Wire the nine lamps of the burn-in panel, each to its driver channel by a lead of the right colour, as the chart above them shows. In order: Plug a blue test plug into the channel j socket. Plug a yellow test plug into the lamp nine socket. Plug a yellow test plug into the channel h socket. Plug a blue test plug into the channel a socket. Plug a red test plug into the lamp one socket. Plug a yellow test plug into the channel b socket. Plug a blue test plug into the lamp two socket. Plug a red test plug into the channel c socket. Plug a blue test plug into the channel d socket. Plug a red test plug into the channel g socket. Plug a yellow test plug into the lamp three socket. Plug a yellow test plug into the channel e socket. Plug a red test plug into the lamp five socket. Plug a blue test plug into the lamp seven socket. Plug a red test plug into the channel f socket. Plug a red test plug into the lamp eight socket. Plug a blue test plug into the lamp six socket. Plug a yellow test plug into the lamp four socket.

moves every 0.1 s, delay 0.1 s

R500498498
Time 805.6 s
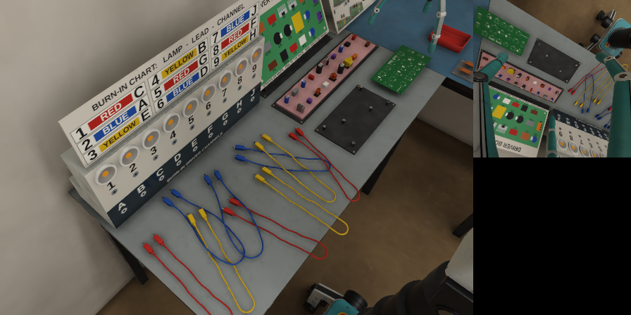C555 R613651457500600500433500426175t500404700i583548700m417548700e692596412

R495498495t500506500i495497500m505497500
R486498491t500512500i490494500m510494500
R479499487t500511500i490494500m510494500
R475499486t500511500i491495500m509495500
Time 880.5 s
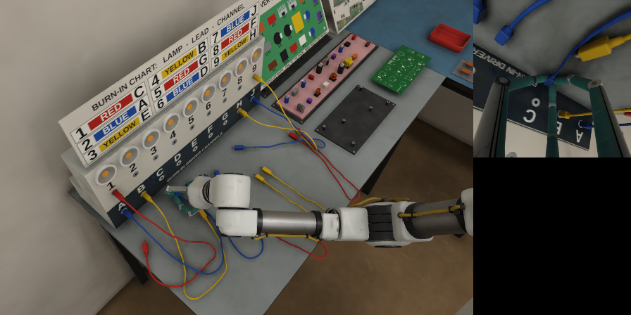C555 R458738381444573538444500417007t500485699i504505696m494505698e587700339

R509496491i481479488m525479485
R517489485499501499500t500528489m524479485
R521478480499503499500t500524491i485480491m520481488
R518461481499504498500t500520493i491483494m513484492e501503492
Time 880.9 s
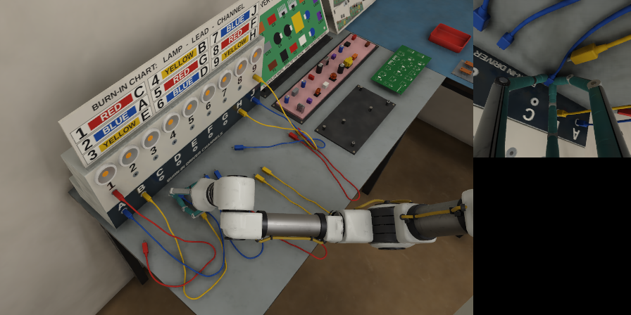C555 R462736378445574538443500418006t500485699i504505696m495504698e590701338

R511448484499504498500e488498494
R497440484498504498500t500525491i488482492m516482490
R484440482498504498500t500528489i484480490m519481488
R471444477498503497500t500530488i481478488m522479486
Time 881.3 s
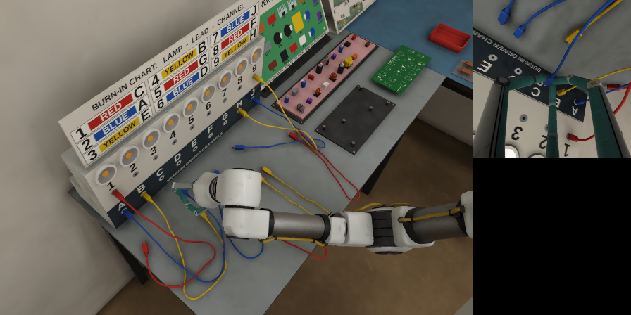C555 R465719373448576539439499421006t500484699i504504697m495504698e587701336

R463452475499503497500t500521492i491483493m513483491
R460464483499504497500i492483494m511484492
R462475493499504498500
R470486503t500524491
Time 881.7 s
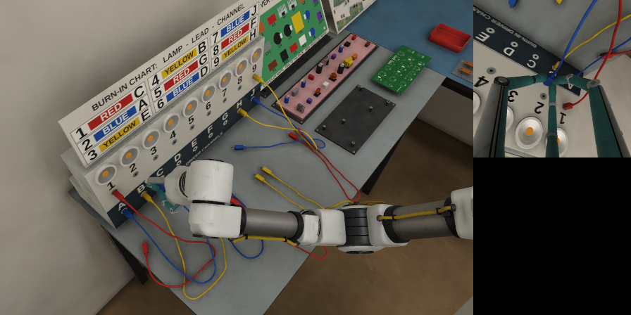C555 R453704366452578540436500423006t500483699i505504697m495503698e568693333

R480493507
R490498506i493483494m510484493
hold
R499499499
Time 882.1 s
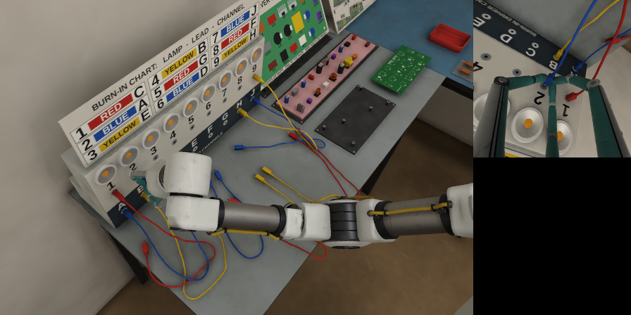C555 R446702368453579540435500424006t500483699i505504697m495503698e560687333

hold
hold
R495500500498503498500t500529488i490481492m512482491
R490501502497506496500t500530487i489481492m513481491
R488500503497506497500t500529488i489480492
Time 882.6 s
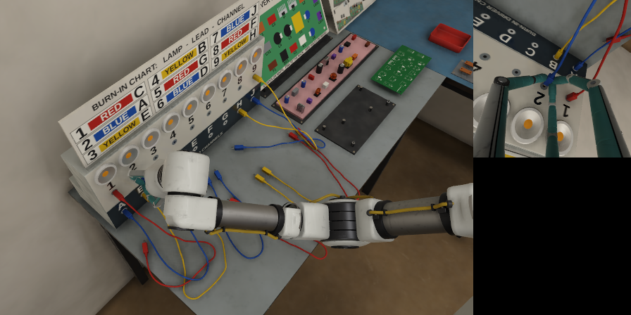C555 R445702369455580540433500425006t500484699i505504697m495504698e559686333

R491500504t500526490
R494499503501501501500
R496498503503500503500
R496499503505500506500i490480492m512481491
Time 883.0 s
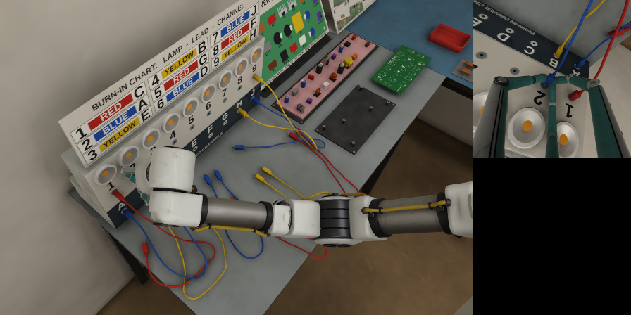C555 R442703370458581541430500428006t500484699i505503697m495503698e554682333

R495498503506500507500t500529488i488479491m513479490
R495498503507500508500t500532487i484477489m516477488
R494497504506500507500t500534486i480475486m519476486
R493498505505500506500t500535485i478475485m520475485
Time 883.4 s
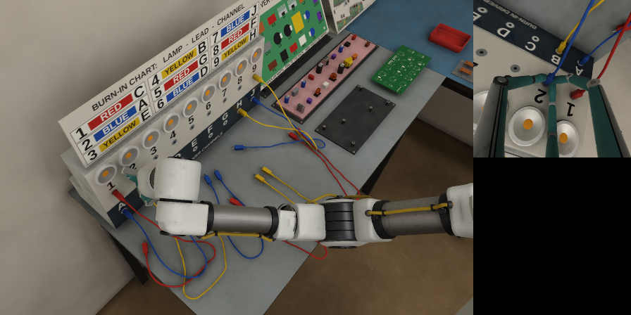C555 R441703371452575546430499429005t500483699i505503697m496503698e557685333

R492497505
R492497505503499503500m518475486
hold
Ri478476485m516475486
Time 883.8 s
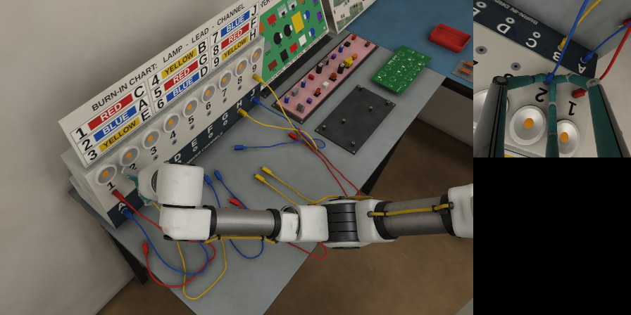C555 R440702372450572548430499429005t500482699i506501697m498502697e559686333

hold
Rm515474486
R496498502
R499499500t501537484m514474487
R502500498t501528489i482484490m514486491
R502500498t500510497i495493497m504493497
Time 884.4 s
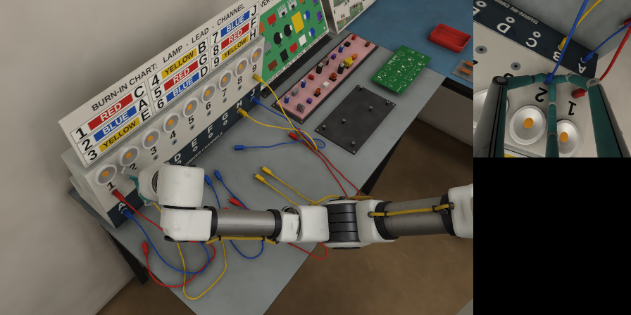C555 R440702372449571549430499429005t500482699i506501697m497502697e559686333

R502499497t500499500i501499500m500499500
R506496493t500498500i502500500m500500499
R511491488500501500500t500498500i502500500m499500499
R518485480496504498500t500498500i502500500m499500499
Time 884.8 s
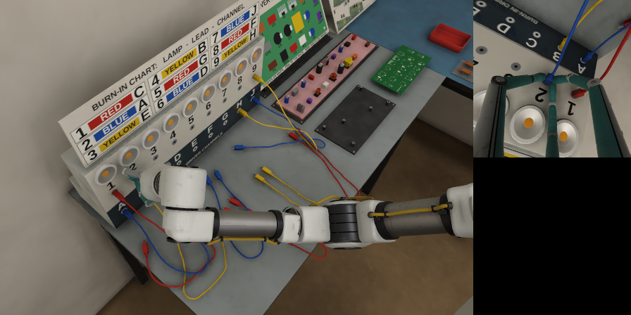C555 R440702371449571549430499428010t500480699i507503697m495504698e560687333

R520480471493508495500i502500500
R513483460491510493500i504502501m496502501
R503489452490511492500t500501500i506505501m491505501
R491497447490511492500t500502501i506505502m491505502
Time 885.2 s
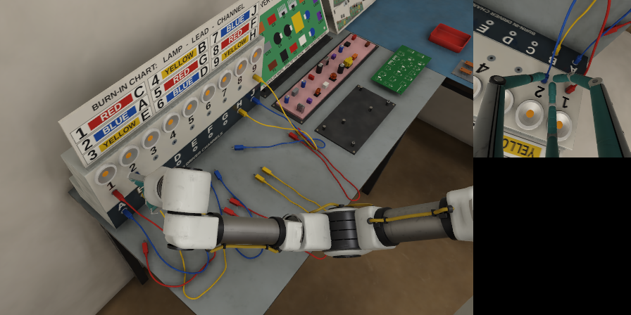C555 R446698363455576547425497433014t500478699i510503697m494504697e558687327

R483505448489512492500t500503500m494503501e465471476
R480518454489512492500t500502500i502502501m497501501e469470492
R482531464489511492500t500501500e476472505
R489544479489511492500i501501500e483478511
